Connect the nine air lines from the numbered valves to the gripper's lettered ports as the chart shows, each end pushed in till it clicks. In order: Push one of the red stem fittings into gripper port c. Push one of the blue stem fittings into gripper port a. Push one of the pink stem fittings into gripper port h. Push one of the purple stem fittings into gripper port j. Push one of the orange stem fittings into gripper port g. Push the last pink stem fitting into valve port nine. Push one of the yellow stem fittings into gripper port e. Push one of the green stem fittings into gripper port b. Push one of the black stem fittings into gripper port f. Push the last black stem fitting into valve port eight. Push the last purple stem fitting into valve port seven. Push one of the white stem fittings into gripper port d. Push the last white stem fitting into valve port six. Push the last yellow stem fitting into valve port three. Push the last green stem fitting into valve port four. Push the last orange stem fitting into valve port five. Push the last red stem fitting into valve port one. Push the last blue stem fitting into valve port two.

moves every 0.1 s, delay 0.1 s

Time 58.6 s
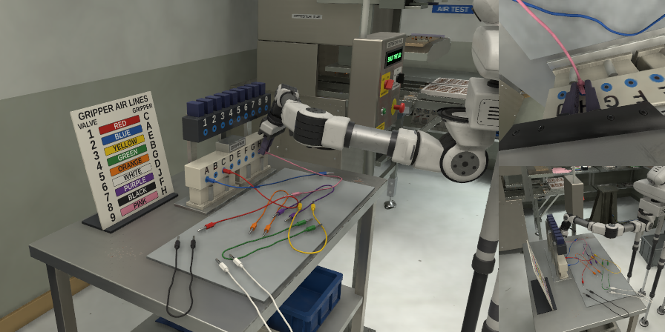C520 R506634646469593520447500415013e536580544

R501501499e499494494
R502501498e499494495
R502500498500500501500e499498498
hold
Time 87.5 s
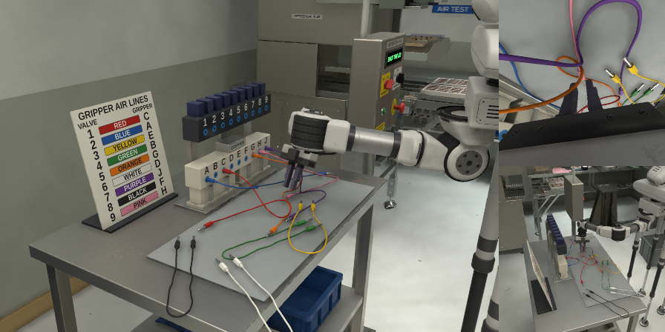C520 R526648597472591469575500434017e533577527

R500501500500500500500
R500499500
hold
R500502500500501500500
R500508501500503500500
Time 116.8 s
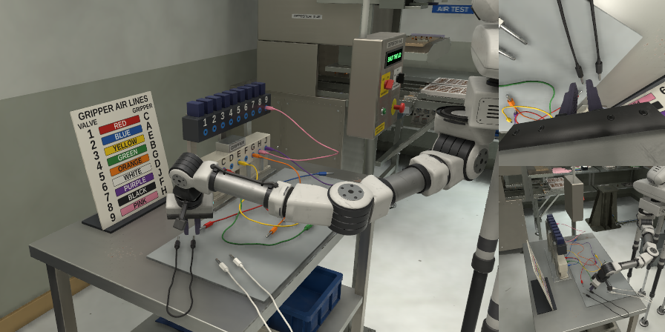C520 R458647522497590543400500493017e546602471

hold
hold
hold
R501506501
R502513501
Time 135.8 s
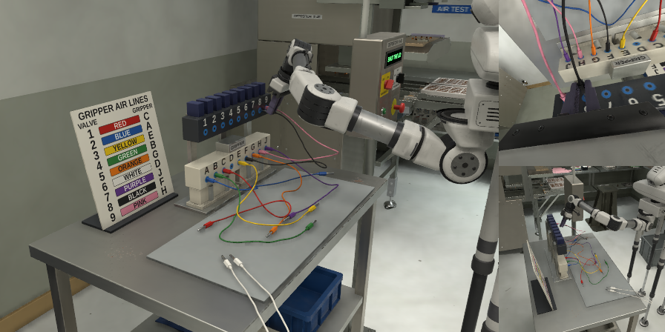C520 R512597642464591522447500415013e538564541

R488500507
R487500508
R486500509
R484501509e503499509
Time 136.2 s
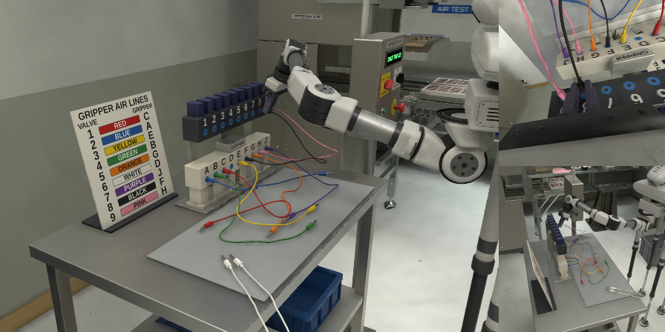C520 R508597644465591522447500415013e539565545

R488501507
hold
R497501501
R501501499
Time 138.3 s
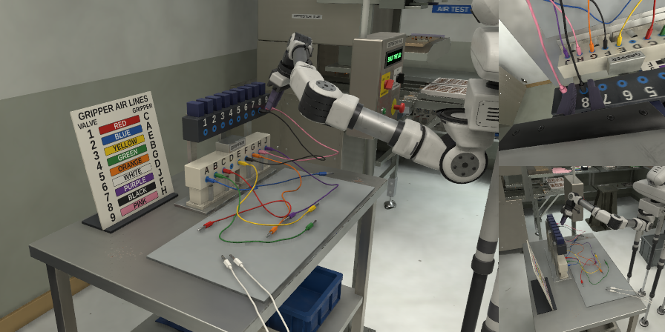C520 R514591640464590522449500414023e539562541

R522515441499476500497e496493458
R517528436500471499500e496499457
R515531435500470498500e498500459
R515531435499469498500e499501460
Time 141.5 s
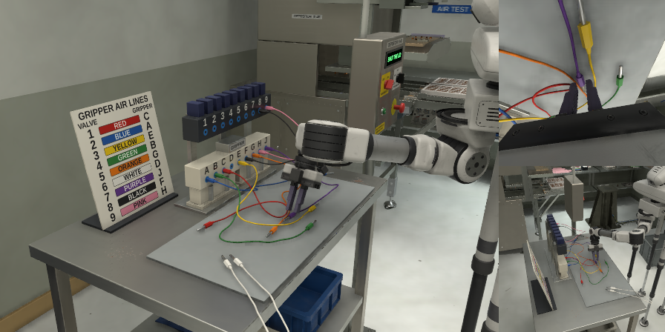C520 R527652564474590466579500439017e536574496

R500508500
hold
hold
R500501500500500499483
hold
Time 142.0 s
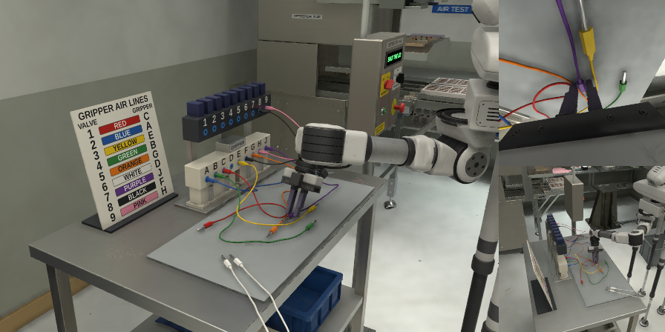C520 R527654564473590466579501439017e536576497

hold
hold
hold
hold
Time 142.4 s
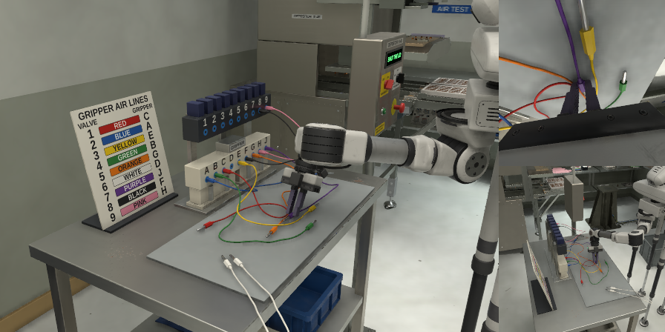C520 R526654564474590466579500439013e536576497

hold
hold
R500486500500503500500e503488498
R500469501500506500500e506478495
R499449502500509500500e510468491
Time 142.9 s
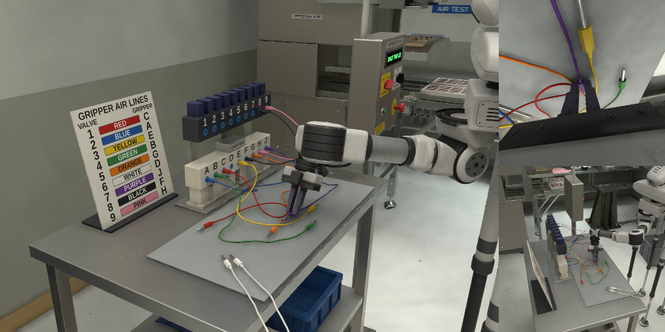C520 R526651564473590467577501437013e536575497

R500439502499512500500
R499433501499513501500
R499431502499514501500e515469488
R498430506500516500500e515471492
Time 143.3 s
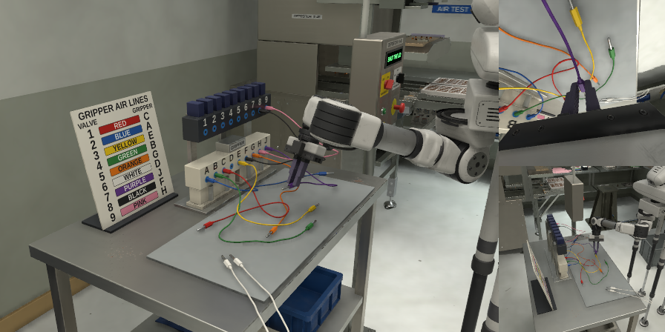C520 R526627565468590472566501425013e540562493

R497431513500518500500e513473498
R496436525499523500500e508478507
R494442537499528501500e503483517
R493454551500534501500e496492527
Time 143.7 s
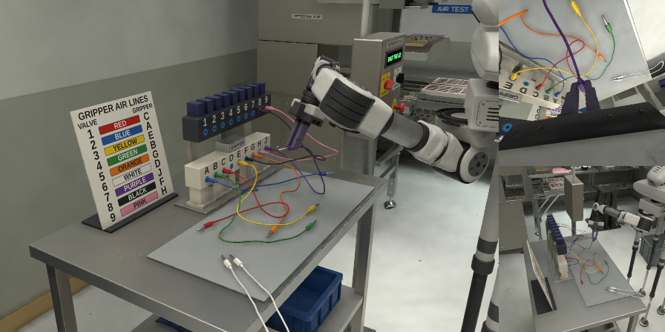C520 R525600572461590482543500410013e546552491

R491467562500537500500e491500534
R490483569500537500500e487507540
R489494573500537501500e486512543
R489501573501536501500e487516543
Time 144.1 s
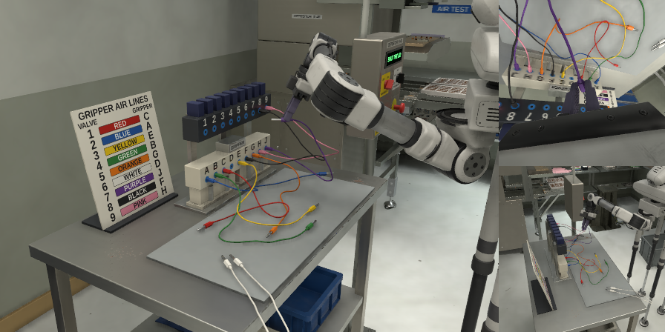C520 R521589597458591502495500400013e543550504

R488503572501535501500e489519543
R484509563501529501500e492519540
R480515552501521501500e493520535
R478519535501511500500e495517525
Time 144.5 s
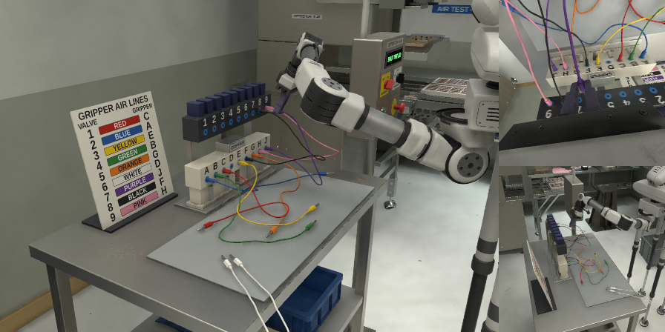C520 R516591623463591520453500412013e538557522

R480517521501505500500
R488512509
R495505503
hold
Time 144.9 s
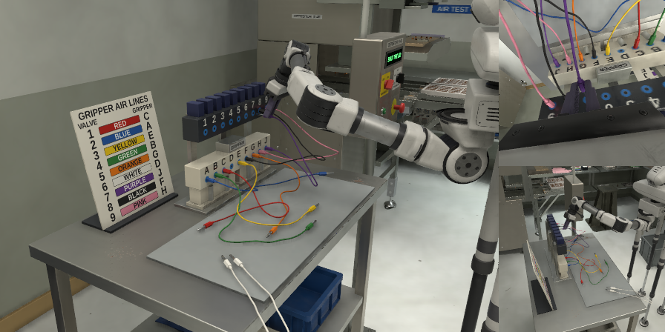C520 R509596631464591523447500415013e537562529

hold
hold
hold
hold
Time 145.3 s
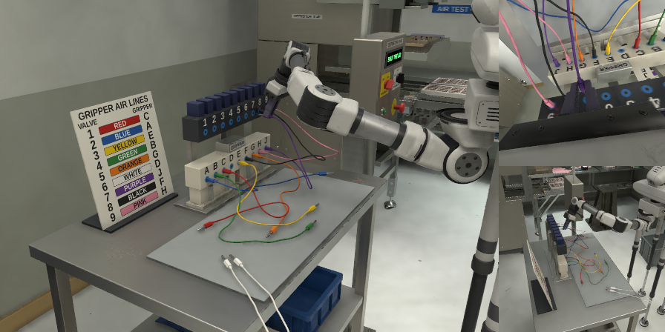C520 R509596631464591523447501415013e537562529

hold
hold
hold
hold
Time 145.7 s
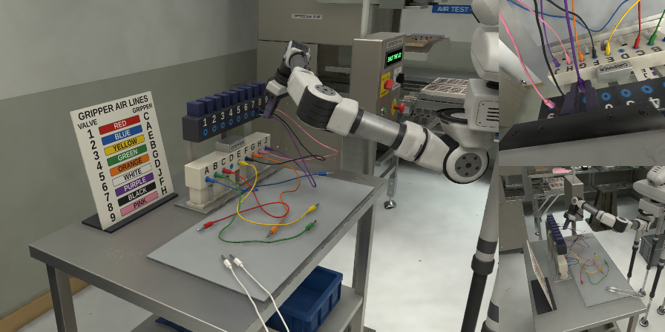C520 R509596631464591523447501415013e537562529

hold
hold
R497499502
R495498503
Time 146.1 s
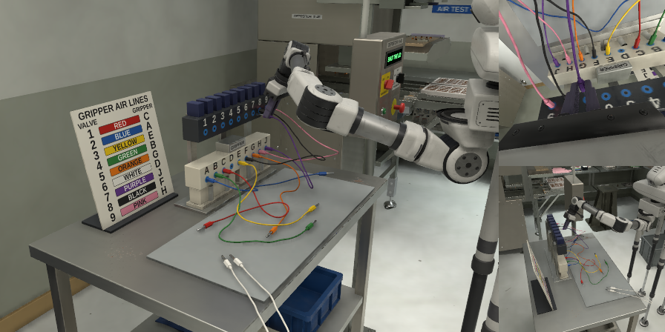C520 R509596631464591523447501415013e537562529

R494498504
R495499504
R494500503
R494500504
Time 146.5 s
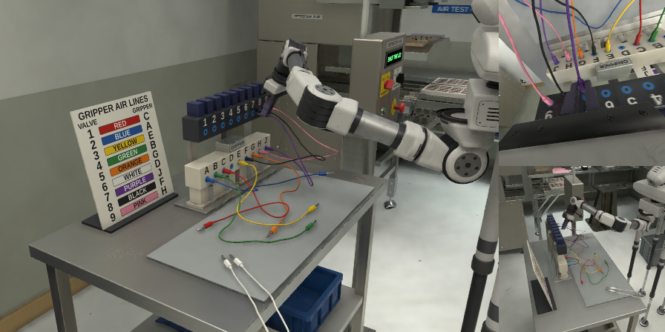C520 R507596632464591523447501415013e537563531

R492500505
R490500506
R488500507
R487500508
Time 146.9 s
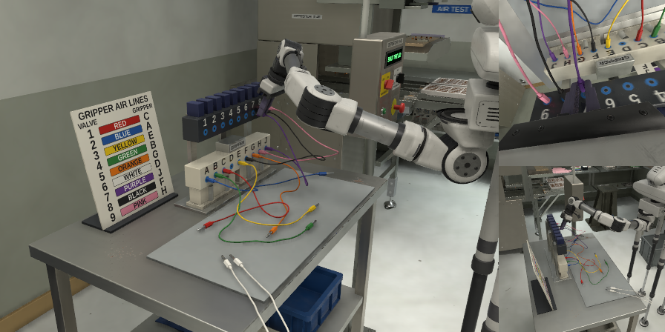C520 R504596634465591523447500415013e537563533

R485500509
R484501509e502499511
R488501507
hold
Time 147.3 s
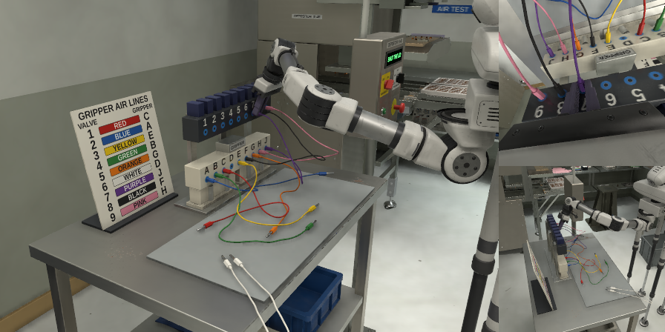C520 R500596637466592522447500415013e538564538

R497501502
R501501499
R502501499501500502500
hold
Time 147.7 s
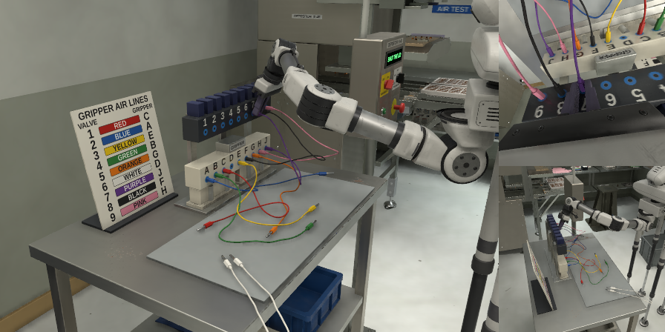C520 R500596637464591523447501415013e538563537

R501500499
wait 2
R501500499500500499514
R502500499500500499510
hold
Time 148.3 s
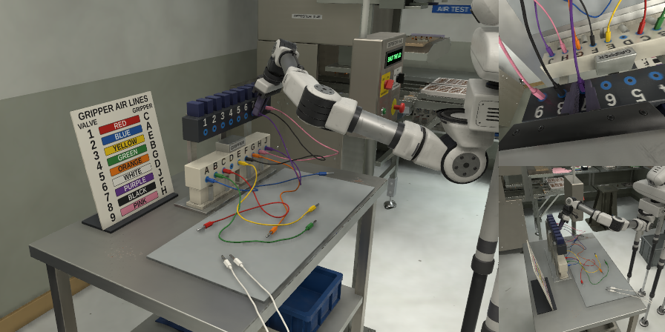C520 R500596637465591523447501415013e538563536

hold
hold
R500500499
R504495497
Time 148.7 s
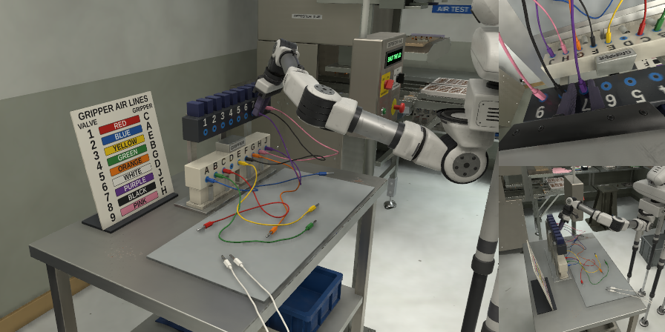C520 R501596636465591523447501415023e537564536

R513486491
R521479479500500501500
R523481464500502501500e500486463
R514493450499503501500e498493448
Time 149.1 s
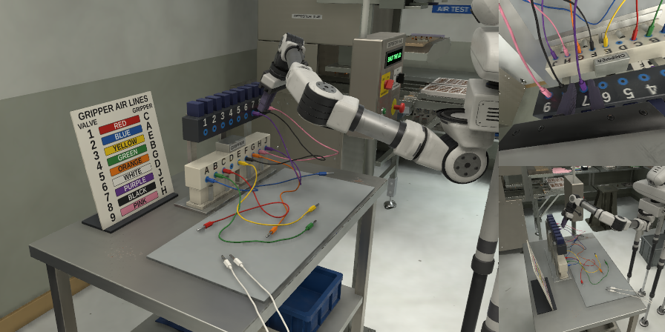C520 R506590631464590523447500415023e538561532

R502509440499505500500e497506437
R492521436499506499500e498518432
R488526434500507499500e502523431
R488526434500507500497e507525433
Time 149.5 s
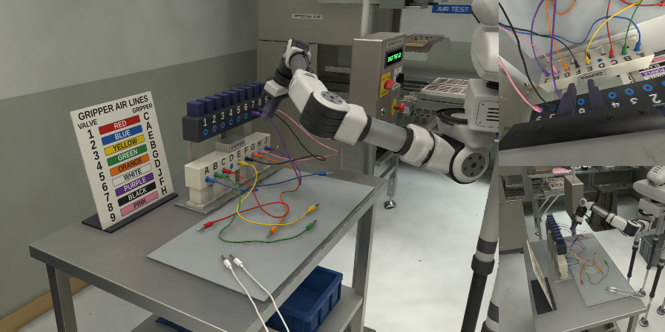C520 R507594608466590525441500419023e537562509

R488526434500506500500e512526435
R488525434499506500500e517527438
R488525435499506500500e521527442
R488525435499507500500e525529445
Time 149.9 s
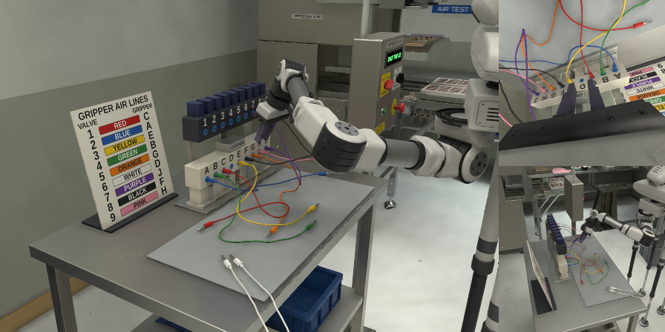C520 R503604581468590528434500425023e541572483

R488525435499507500500e529531447
R488525434499506500500e532529452
R488525434499506500500e534527457
R488525434500506500500e535527462
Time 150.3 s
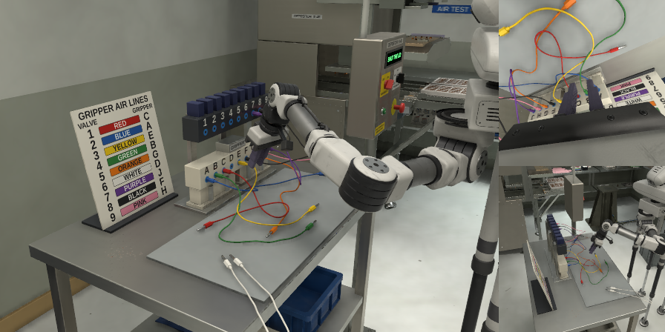C520 R498614555471591531427500432020e553584461

R488525435500506500500e536527466
R488526434499506500500e534525472
R488526434499506500500e531523478
R488526436499506500497e529521482
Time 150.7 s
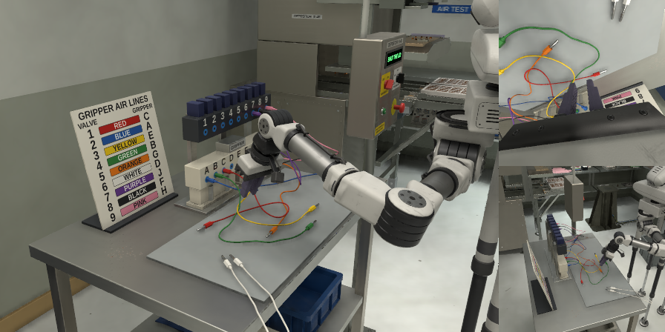C520 R494624529474591533421500439020e567595447

R489529439499506500500e526519486
R491535447499506500500e522521490
R492540458499506500500e518524494
R494540472500505500500e512522498
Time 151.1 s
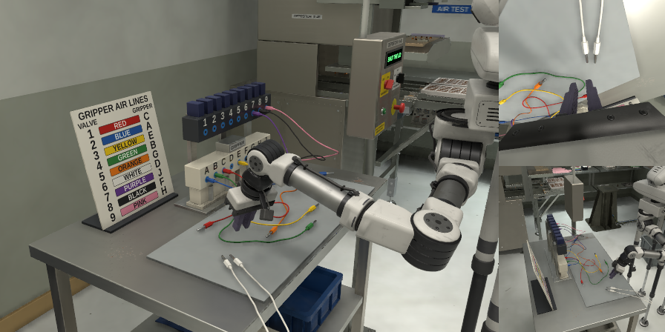C520 R490637506477591536416500446017e578604441

R496535482500503500500e508518500
R499524490499502500500e505511500
R500511496
hold
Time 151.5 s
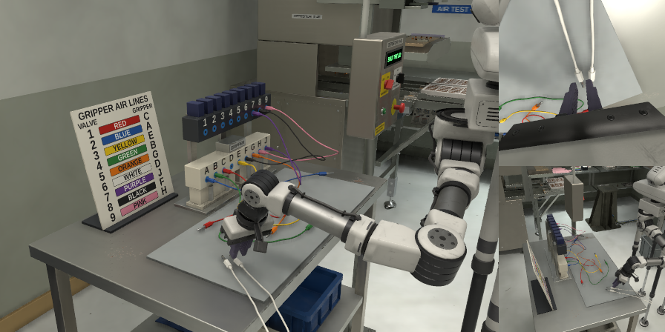C520 R489649500479591536413500450017e582612441

hold
R502506500500499500500
R503513500501498500500
R503516500
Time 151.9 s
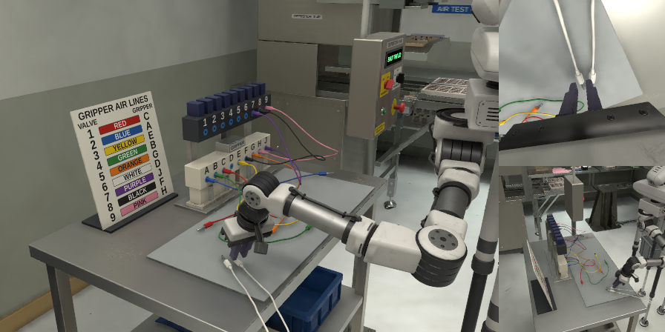C520 R489651500479591536414500449017e582612441

R501514500
R501509500
hold
hold
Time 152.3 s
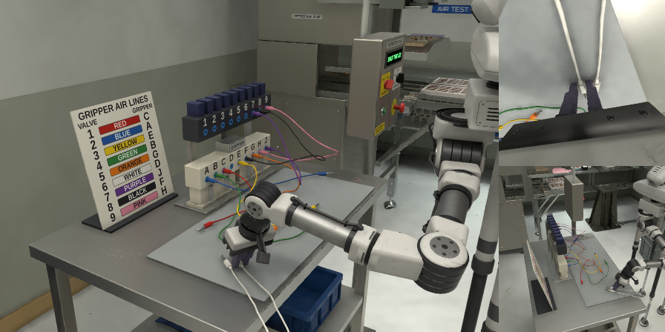C520 R490656500478591537414500449017e584616441

R500500500500500500483
hold
hold
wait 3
R499485501500498500500
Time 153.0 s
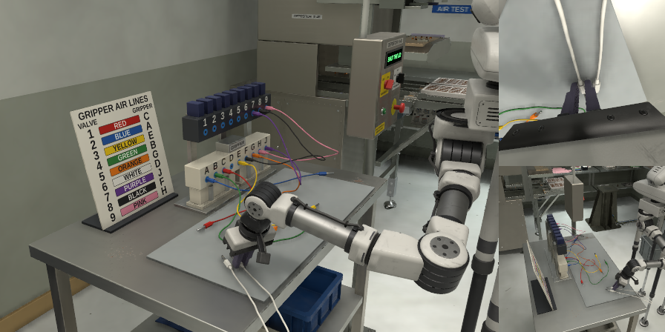C520 R490656500478591537414500448013e584616441

R499469502500496500500e497481496
R500450504500494500500e493471496
R502442508500493500500e492468497
R507441520500491500500e491469499
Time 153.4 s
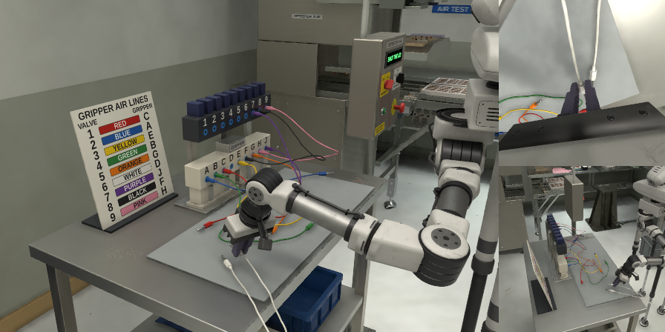C520 R490645500476591535417500444013e583610440

R515448533500491500500e490470501
R523465546500491500500e491476502
R529481555500491500500e489483504
R532494561501492500500e484488508
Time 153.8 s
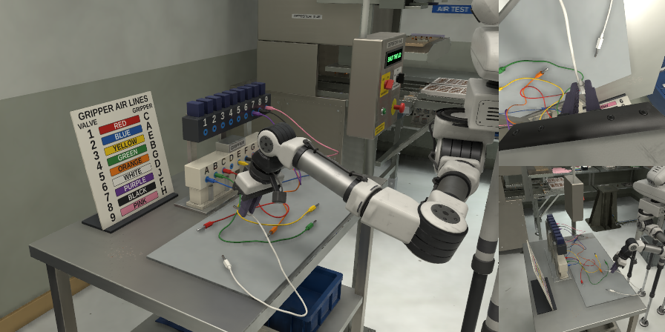C520 R495624512472591531425499434013e579598440

R533499562501493499500e478489513
R533500561501493499500e473487517
R532499562501493499500e468485522
R529502563501493499500e462486530
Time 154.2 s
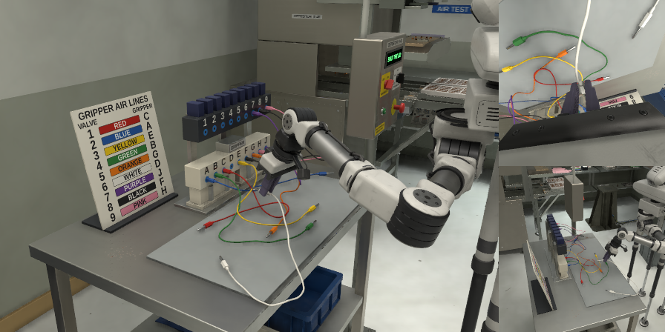C520 R507622536469591528433499426013e571592444

R523500565501493500500e456482541
R514502567500493500500e452483551
R504501568501494500500e453485559
R489501567501495499500e458488560
